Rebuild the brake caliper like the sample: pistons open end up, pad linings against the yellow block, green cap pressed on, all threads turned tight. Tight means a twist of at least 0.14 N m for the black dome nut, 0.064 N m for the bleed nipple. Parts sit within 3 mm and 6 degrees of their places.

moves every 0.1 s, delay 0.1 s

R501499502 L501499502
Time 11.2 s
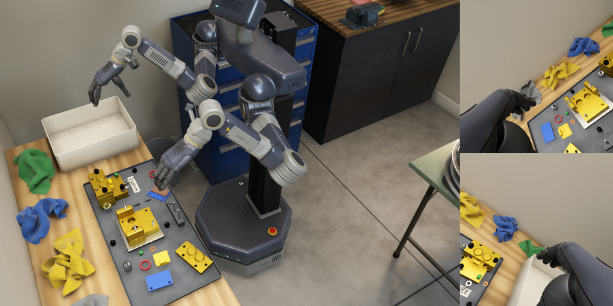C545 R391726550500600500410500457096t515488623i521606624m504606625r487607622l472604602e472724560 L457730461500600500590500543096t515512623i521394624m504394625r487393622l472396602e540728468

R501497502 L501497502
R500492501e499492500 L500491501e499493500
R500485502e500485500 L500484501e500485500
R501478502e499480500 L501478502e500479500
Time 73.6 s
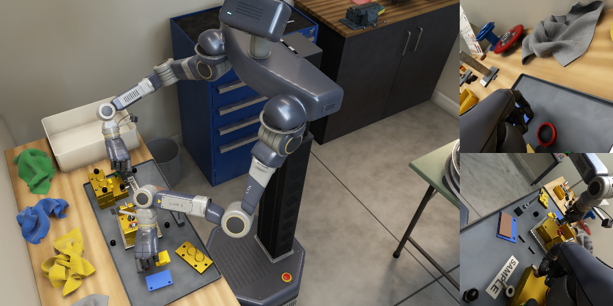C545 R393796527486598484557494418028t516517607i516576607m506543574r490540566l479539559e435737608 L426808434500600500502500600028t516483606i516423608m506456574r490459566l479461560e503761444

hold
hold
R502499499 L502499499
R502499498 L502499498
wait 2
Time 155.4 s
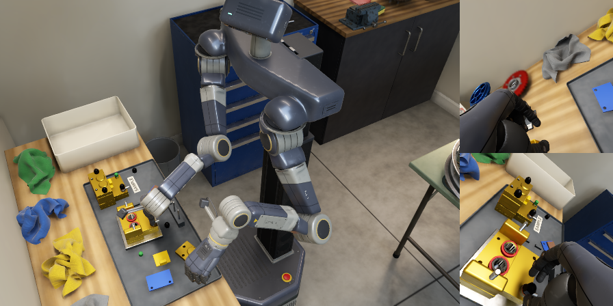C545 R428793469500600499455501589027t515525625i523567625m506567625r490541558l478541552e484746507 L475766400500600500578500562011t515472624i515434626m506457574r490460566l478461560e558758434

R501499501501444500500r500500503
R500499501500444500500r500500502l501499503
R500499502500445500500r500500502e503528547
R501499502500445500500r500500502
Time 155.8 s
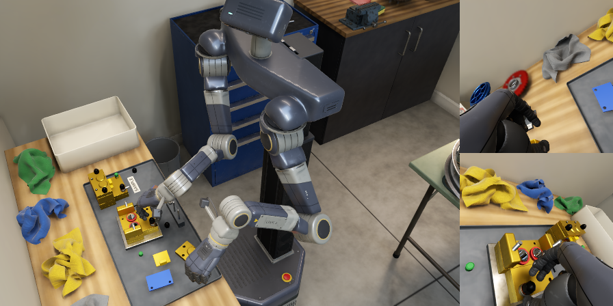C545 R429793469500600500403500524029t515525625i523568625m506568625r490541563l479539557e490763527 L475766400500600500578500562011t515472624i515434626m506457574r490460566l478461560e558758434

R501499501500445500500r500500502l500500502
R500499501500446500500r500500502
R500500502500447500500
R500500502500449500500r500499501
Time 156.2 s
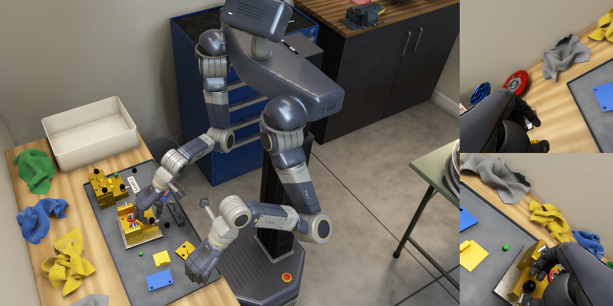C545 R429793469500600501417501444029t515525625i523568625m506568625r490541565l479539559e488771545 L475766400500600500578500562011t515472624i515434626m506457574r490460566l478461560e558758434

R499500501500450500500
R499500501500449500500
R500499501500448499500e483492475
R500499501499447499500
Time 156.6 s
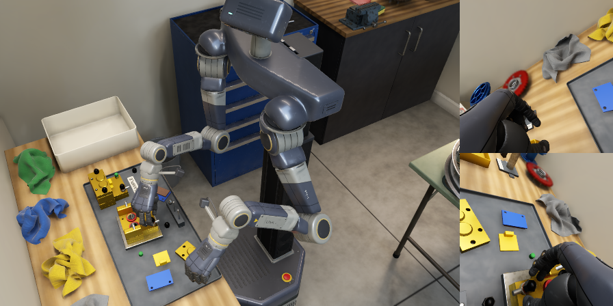C545 R429793469500600501481501402029t515525625i523568625m506568625r490540566l479539559e483771545 L475766400500600500578500562011t515472624i515434626m506457574r490460566l478461560e558758434

R500499501499445500500
R500500501500444500500
R500499501500444500500
R500499501500445500500e464473472
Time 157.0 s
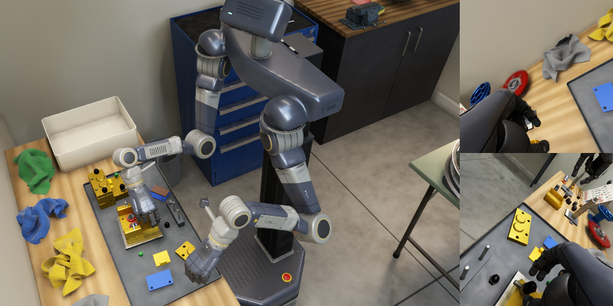C545 R429793469500600500561500420029t515525625i523568625m506568625r490540566l479539559e470765532 L475766400500600500578500562011t515472624i515434626m506457574r490460566l478461560e559758434

R500499501500445500500
R501499501500452500500
R500499502500464500500e473480493
R501500501499470500500e471483501
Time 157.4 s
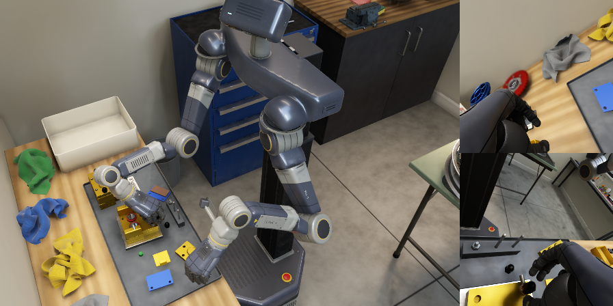C545 R429793468500600500599500485029t515525625i523568625m506568625r490540566l479539559e455753522 L475766400500600500578500562011t515472624i515434626m506457574r490460566l478461560e559758434

R501501502500472500500e471482502
R501502502500469500500e475476496
R501503501500462500500e481470488
R500503501500465500500
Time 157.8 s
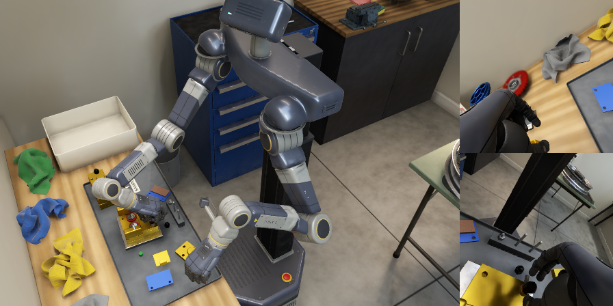C545 R429793469500600500595500533029t515525625i523568625m506568625r490540566l479539559e443745522 L475766400500600500578500562011t515472624i515434626m506457574r490460566l478461560e559758434

R500503502500474500500
R501502502500484500500e500489492
R501501502500493500500
R500500502
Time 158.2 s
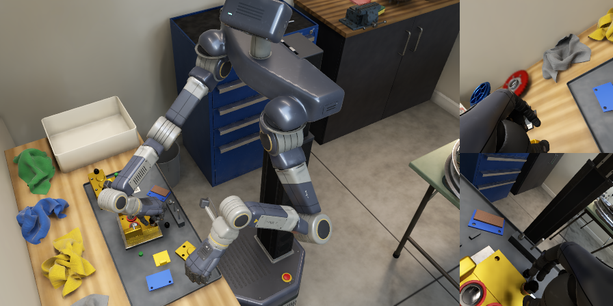C545 R429795469500600501578500563029t515525625i523568625m506568625r490540566l479539559e441737516 L475766400500600500578500562011t515472624i515434626m506457574r490460566l478461560e559758434

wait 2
R501499501
Rt500507500i500495500m500495500
hold
R501499502499501500500i500495500
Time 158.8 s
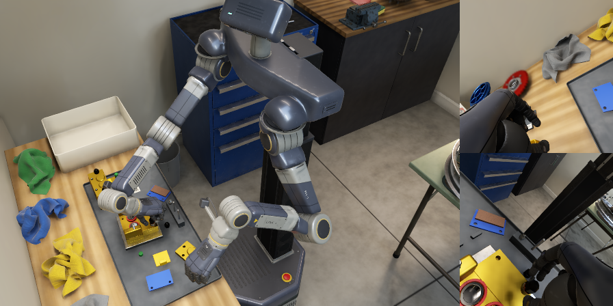C545 R428795469500600500578500563027t515526625i523567625m506568625r490540566l479539559e441736516 L475766400500600500578500562011t515472624i515434626m506457574r490460566l478461560e559758434

R501499502499502500500t500506500i500495500m500495500
R500500502500502500500t500506500i500495500m500495500
R500500502500503500500t500501499i500495500m500495500
R501499501500505500500t501502499i500499500m500499500
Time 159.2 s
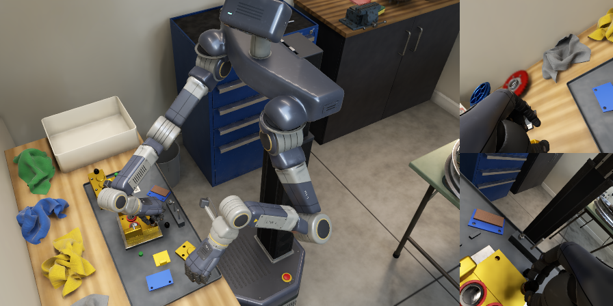C545 R428795469500600500579500561014t514532625i524561626m506561625r490540566l479539559e441737517 L475766400500600500578500562011t515472624i515434626m506457574r490460566l478461560e559758434

R501499502500508500500t501509497i499497498m500497498r500500499l500500499
R501499502500513500500t502517495i499494497m500495497r500500497l501500497
R501499501500522500500t502521493i499492497m500493496
R501499502500532500500r500500497
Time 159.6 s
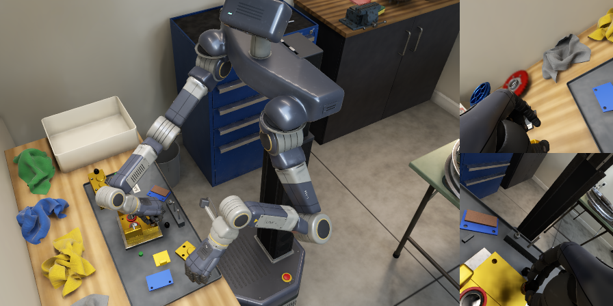C545 R428795469500600500586500551012t514533624i523560625m506560625r490540565l478539558e440739519 L475766400500600500578500562011t515472624i515434626m506457574r490460566l478461560e559758434

R502499502499543500500t503518494r500500497l501501497
R502499502499552500500t504518494i498492497m499494498
R502499501500556500500t505518494r500500497
R502499501500556500500r500501497l500500498
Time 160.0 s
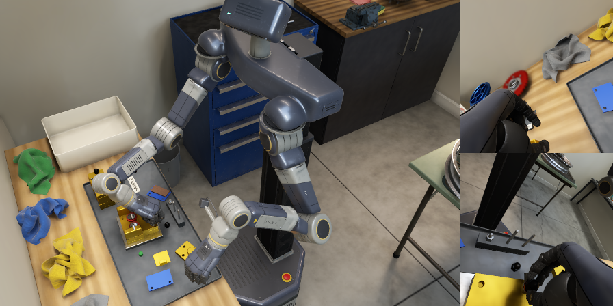C545 R428795469499600500600501490010t513534624i524559625m506559624r490540561l479540555e442751531 L475766400500600500578500562011t515472624i515434626m506457574r490460566l478461560e559758434

R502499501499556500500
R502499501499556500500m500496498r500501497l500500498
R501499500499556500500
R501499500499556500500
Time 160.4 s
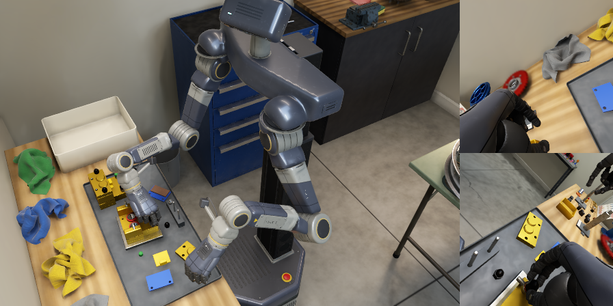C545 R428795469500600501558501418009t513534624i524559625m505558624r490541558l479540553e456766545 L475766400500600500578500562011t515472624i515434626m506457574r490460566l478461560e559758434

R501499500499555500500t505518494i498491497r500501499l500501499
R501499500499553500500
R501499500500552501500
R501499500500551501500r499501499l500501499
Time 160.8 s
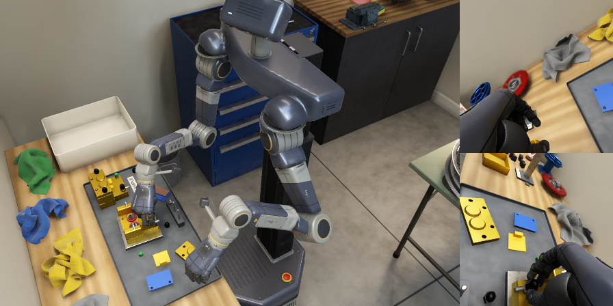C545 R428795469501600500478501402009t514535624i524560625m506558624r490541557l478541551e471772554 L475766400500600500578500562011t515472624i515434626m506457574r490460566l478461560e559758434

R500499500499550501500
R500499500499551501500
R500499500500552500500
R499499500500554500500
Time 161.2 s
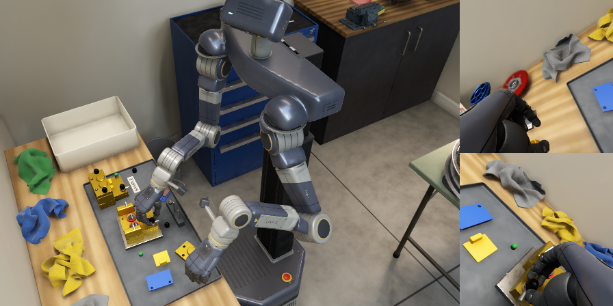C545 R429795469501600500416501446009t514535624i524560625m506558624r490542556l478542551e475772553 L475766400500600500578500562011t515472624i515434626m506457574r490460566l478461560e558758434

R499499500500556501500
R499499500501557501500
R498499501501556500500
R498499501500556500500
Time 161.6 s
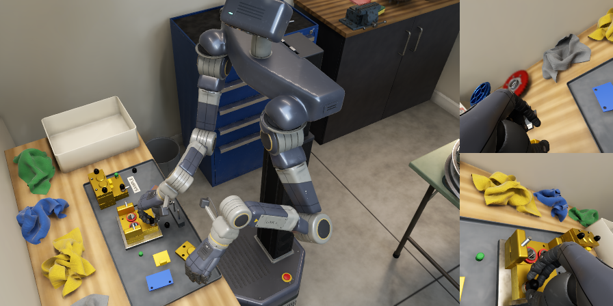C545 R429795469501600500404501527009t514535624i524560625m506558624r490542556l478542551e472767535 L475766400500600500578500562011t515472624i515434626m506457574r490460566l478461560e558758434

R498498502500550501500e507472455
R498498502501539501500e517473461
R499498502501531500500e517473466
R499499503500530500500e510472470
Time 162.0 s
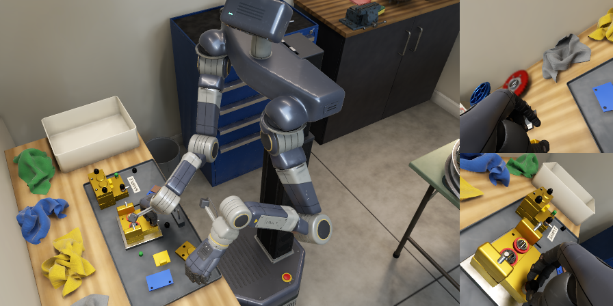C545 R429795468500600500446500584009t513534624i524559625m505558624r490542556l478542551e475755517 L475767400500600500578500562011t515472624i515434626m506457574r490460566l478461560e558758434

R498499503500535500500t507519494m500497499r500501500e501465470
R499499503500540501500e490461471
R500499503501534501500
R500499503501525500500e485477488
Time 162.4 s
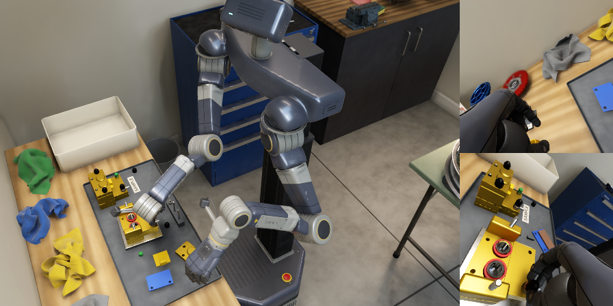C545 R429795468500600499496501600009t513534625i524559625m505558624r490543556l478542551e476741504 L475766400500600500578500562011t515472624i515434626m506457574r490460566l478461560e558758434

R500499503500514500500
R500499503500505500500
hold
hold
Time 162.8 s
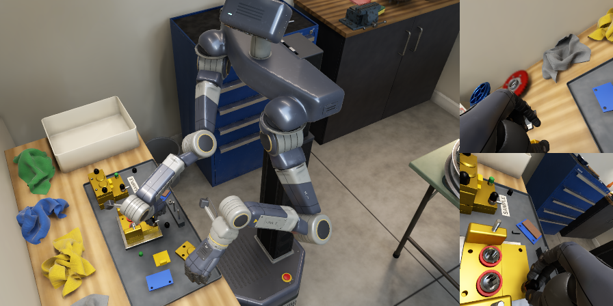C545 R429795468500600500520500598009t514534625i524559625m505558624r490543556l478542550e472735501 L475766400500600500578500562011t515472624i515434626m506457574r490460566l478461560e558758434

R499498503500498500500t505516495
R499497503500496500500t502507498i499496499m500499500
R500496503500491501500t500499500i500501500m500501500
R500494503500485501500t500498500i500502500m500502500
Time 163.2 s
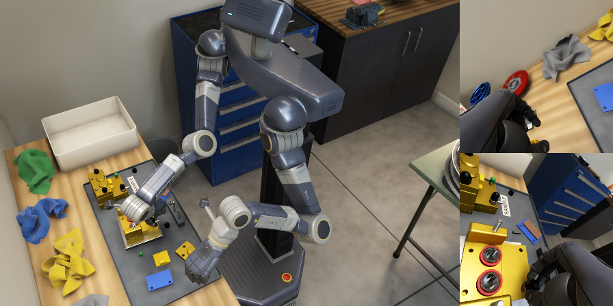C545 R429795468501600500517500598010t514534625i524559625m505558624r490543556l478542550e472736501 L475766400500600500578500562011t515472624i515434626m506457574r490460566l478461560e558758434

R500494502500477500500t500498500i500503500m500503500
R500495501500468500500t500497500i500505500m500504500
R500498501500458500500t501493499i500507500m500508500r500499504l500499503e528527519
R501499501500450500500
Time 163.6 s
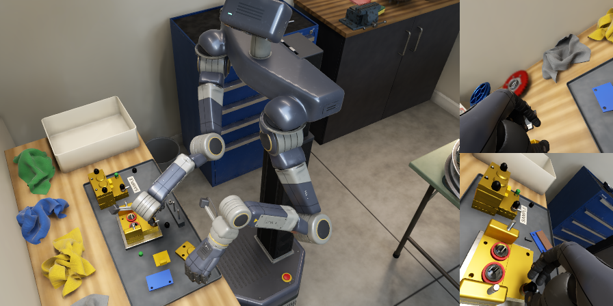C545 R428793469500600500483500599017t514530625i524562625m505561625r490543556l478542550e480743504 L475766400500600500578500562011t515472624i515434626m506457574r490460566l478461560e558758434

R501499501500446501500t501496499r500498507l501498506
R501499501500446501500t500499500m501502501l501499503
R501499501501446500500r500500503
R501499501501446500500r500500502l500500502
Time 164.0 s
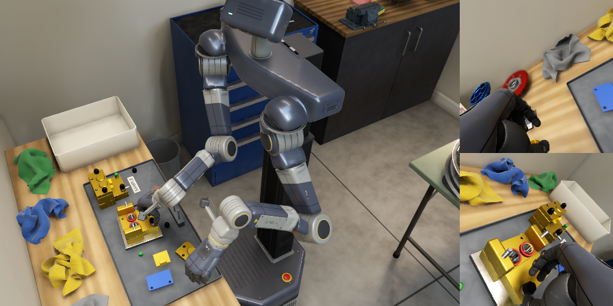C545 R428793469500600499418500557029t515525624i524568625m506568625r490541562l478540556e490759520 L475766400500600500578500562011t515472624i515434626m506457574r490460566l478461560e558758434

R501499501500446500500r500500502
R500499501500446500500r500499503
R500499501500447500500l500500502
R500500501499447500500
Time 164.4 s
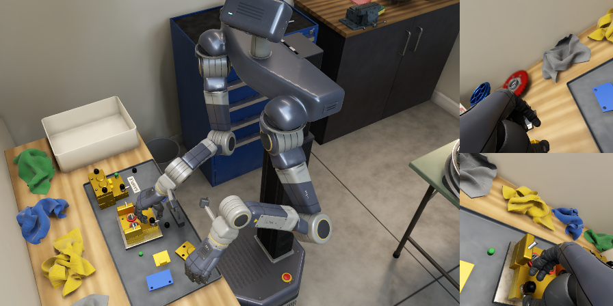C545 R429793468500600501403501477029t515525624i524568625m506569625r490541565l478540558e488770540 L475766400500600500578500562011t515472624i515434626m506457574r490460566l478461560e558758434

R500500502499448500500
R500499502500449500500e484502507
R500499501500448500500l501499501e476499498
R499501502500447499500
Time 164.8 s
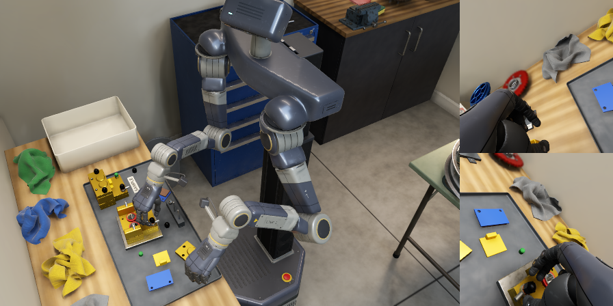C545 R429793468500600501449500414029t515525624i524568625m506569625r490540566l478540559e483772548 L475766400500600500578500562011t515472624i515434626m506457574r490460566l478461560e558758434

R499500502500446499500
R499499501500446500500
R499499501500446500500
R500499502500446499500
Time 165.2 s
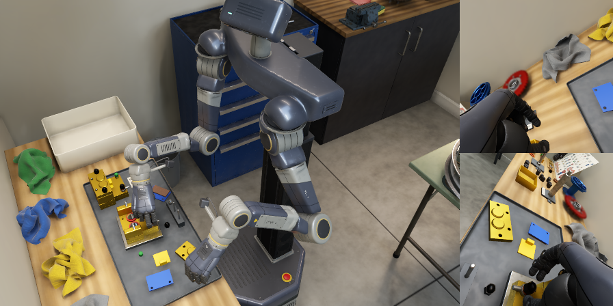C545 R429793468499600501529501404029t515525624i524568625m506569625r490540566l479539560e471769540 L475766400500600500578500562011t515472624i515434626m506457574r490460566l478461560e558758434

R500499502500446499500
R500499502500446500500
R500500502500449500500
R500500501499452500500
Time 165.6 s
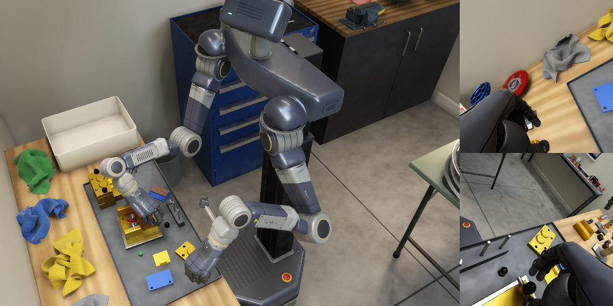C545 R429793469500600501590500457029t515525624i524568625m506569625r490540566l479539560e455758528 L475766400500600500578500562011t515472624i515434626m506457574r490460566l478461560e559758434

R501501500499454500500e475469482
R501502501500456500500e475468486
R499504503500464500500
R499504503500474500500e493481488
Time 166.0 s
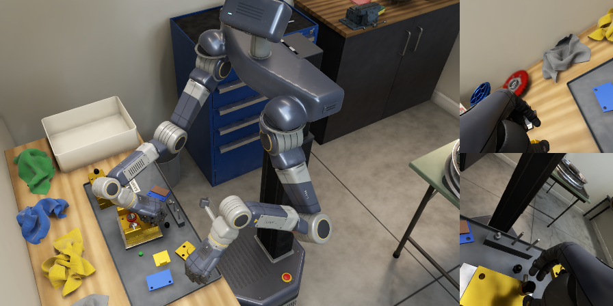C545 R429794468500600500596500527029t515525624i524568625m506569625r490540566l479539560e444744521 L475766400500600500578500562011t515472624i515434626m506457574r490460566l478461560e559758434

R501502501500485500500
R501500501500494500500
hold
R501500502
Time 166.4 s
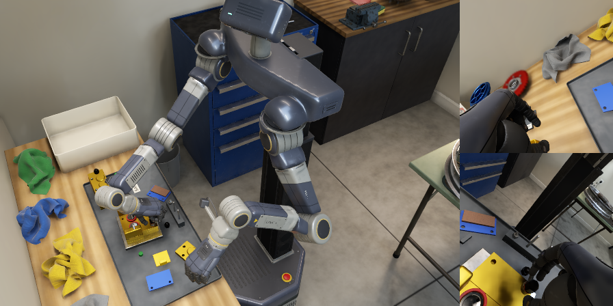C545 R428795469500600500586500551029t515525624i524568625m506569625r490540566l479539560e442739517 L475766400500600500578500562011t515472624i515434626m506457574r490460566l478461560e559758434

hold
hold
Rt500505500i500496500m500495500
R501499501499501500500
R501499501499502500500t500505500i500496500m500495500
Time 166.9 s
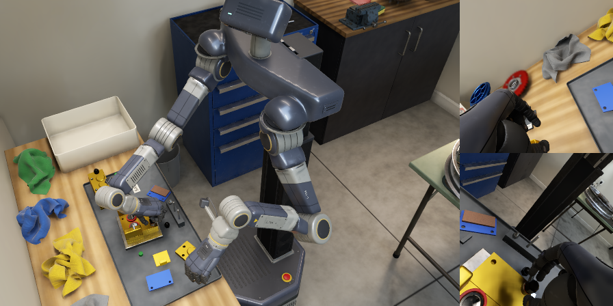C545 R429795469500600500586500551025t515527624i524566625m506566626r490540566l479539560e442739517 L475766400500600500578500562011t515472624i515434626m506457574r490460566l478461560e559758434

R500500502500502500500t500504500i500496500m500494500
R500500502500503500500t500504500i500496500m500495500
R501499501500505500500t500504500i500496500m500494500
R501499501500508500500t500505500i500495500m500499499
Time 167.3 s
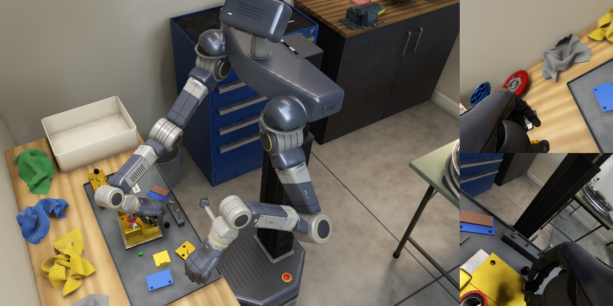C545 R429795469500600500588500547015t515531625i524561625m506561626r490540566l479539560e442740518 L475766400500600500578500562011t515472624i515434626m506457574r490460566l478461560e559758434

R500499502500512500500t500499500i500495500
R501499502500520500500t500505498i499498499m500497498l500500499
R501500502500530500500t501511496i498496498m500493498r500500497l500500498
R500500501499541500500i499498498l501500497
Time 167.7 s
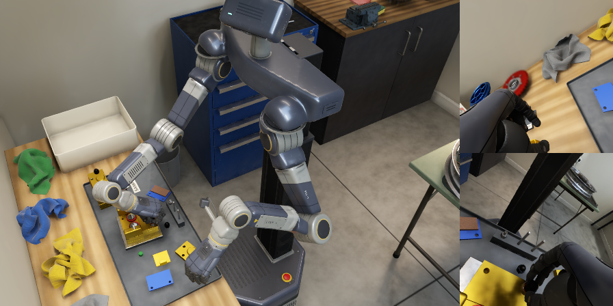C545 R429795469500600500597500523012t514532624i524559625m506559625r490540566l479539560e442743521 L475766400500600500578500562011t515472624i515434626m506457574r490460566l478461560e559758434

R501499502499549500500t503512497i499496499r500500497
R501499502500553500500t503513496i499495498m499495498r500500497l501501497
R501499502500554500500t503515495i499494498m499494497r500500497
R501499502500554500500t504516495i499493498m499493497l500500498
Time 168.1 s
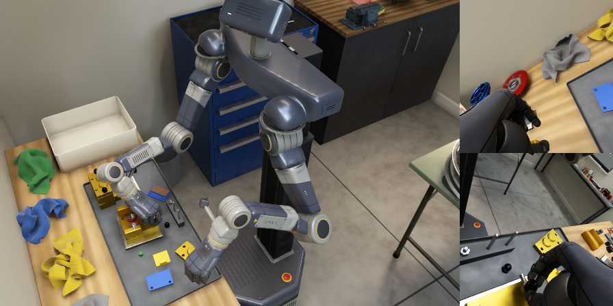C545 R428795468500600500587500450010t514533624i523559625m506557625r490540562l479539556e449758533 L475766400500600500578500562011t515472624i515434626m506457574r490460566l478461560e559758434

R501499501500554500500t504517495r500500497l500500498
R502499501500554500500t504516495l500500498
R502499501500554500500i498492497r500501497l500501498
R502499501500553500500
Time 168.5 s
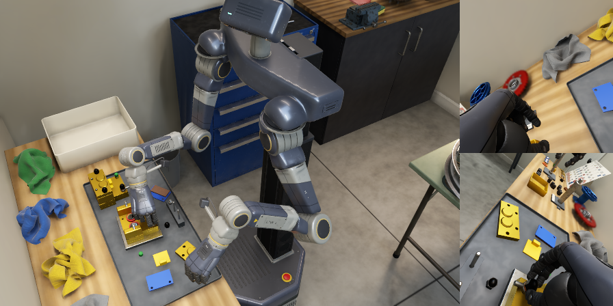C545 R428795469500600500521500402009t514534624i524560625m506557625r490540559l479540554e465769546 L475766400500600500578500562011t515472624i515434626m506457574r490460566l478461560e559758434

R502499500500552501500
R502499500500552501500r500501498l500501498e524504508
R501499500499552501500e522501496
R501499500500552501500
